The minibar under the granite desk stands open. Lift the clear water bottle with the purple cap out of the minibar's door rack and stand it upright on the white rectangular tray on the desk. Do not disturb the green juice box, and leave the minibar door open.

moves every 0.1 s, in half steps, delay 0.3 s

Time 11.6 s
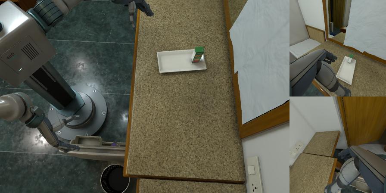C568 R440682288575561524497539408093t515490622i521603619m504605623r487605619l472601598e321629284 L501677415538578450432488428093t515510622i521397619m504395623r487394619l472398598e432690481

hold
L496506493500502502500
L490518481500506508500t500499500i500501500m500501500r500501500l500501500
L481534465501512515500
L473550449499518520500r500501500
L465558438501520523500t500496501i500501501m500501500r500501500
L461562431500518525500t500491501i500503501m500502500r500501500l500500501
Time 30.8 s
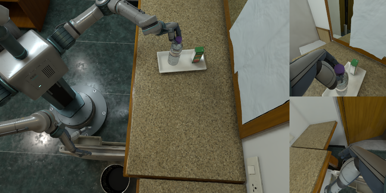C568 R440726287575561524497539408093t515490622i521603619m504605623r487605619l472601598e321673284 L545709412546586476454500411025t513472622i520431623m504434623r487439620l472436608e454697460

L500502500t500502500i499499500m500498500r500498500l500498500
Lt500503500i499497500m500496500r500496500l500496500
Lt500508499i500493499m500492499r500488500l500488500
Lt501510499i501489499m500488499r500484500l500487499
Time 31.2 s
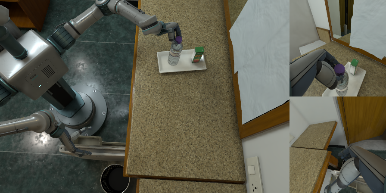C568 R440726288576561524497539408093t515490622i521603619m504605623r487605619l472601598e321673284 L545709412546585476454500411027t514474622i520430623m504434623r487439620l472436608e454697460

Lt501507500i501490499m500492500r500489500l500489499
Li501499500m500497500r500494500
L498494501t500507500i501496500m500493500r500491500l500492498
L488480506t500507500l500493498
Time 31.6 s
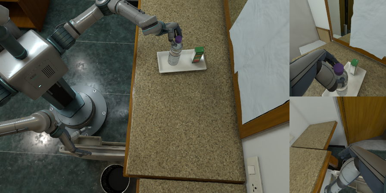C568 R440726287575561524497539408093t515490622i521603619m504605623r487605619l472601598e321673284 L545710412546586476454500411046t514482621i520420623m504423622r487425620l473423607e454697460

L477460511t500509500i500493500m500491500r500491499l500492498
L467440517i500495500r500494499l500495498
L462428520t500508500i500493499m501492500r500492500l499493498
L461426520e490488506
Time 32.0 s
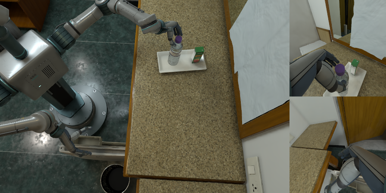C568 R440726287575561524497539408093t515490622i521603619m504605623r487605619l472601598e321673284 L544707413546586476454500411059t515489622i521415623m503416623r487415620l473414605e453697461

L463432518t500505500i500495499m500495500r500495500l500496498e493490503
L474452514e496492501
L484468509e498494500
Lm500499500
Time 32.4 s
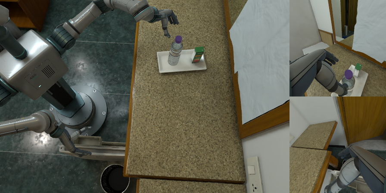C568 R440726287576561524497539408093t515490622i521603619m504605623r487605619l472601598e321673284 L536692417546585476454500411076t515498622i521407622m504407623r487406620l472407603e451694462

hold
hold
hold
hold
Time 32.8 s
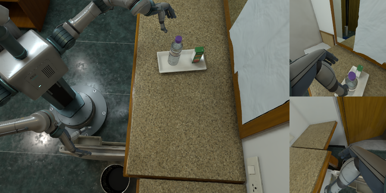C568 R440726287576561524497539408093t515490622i521603619m504605623r487605619l472601598e321673284 L532686418546586476454500411079t514499622i521405621m504405623r487405619l472406602e450693463

hold
hold
L502500500
hold
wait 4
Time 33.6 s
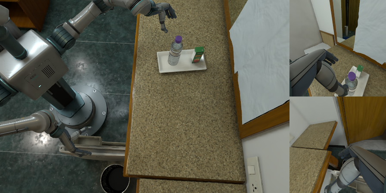C568 R440726287575561524497539408093t515490622i521603619m504605623r487605619l472601598e321673284 L533686418546586477454500411079t514499622i521405621m504405623r487405619l472406602e451693462

hold
hold
hold
hold
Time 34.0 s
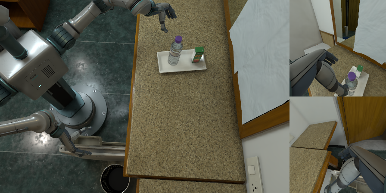C568 R440726287576561524497539408093t515490622i521603619m504605623r487605619l472601598e321673284 L533686418546586477454500411079t514499622i521405621m504405623r487405619l472406602e451693462

hold
hold
hold
hold
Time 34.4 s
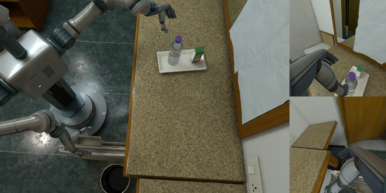C568 R440726287576561524497539408093t515490622i521603619m504605623r487605619l472601598e321673284 L533686418546586477454500411079t514499622i521405621m504405623r487405619l472406602e451693462

done
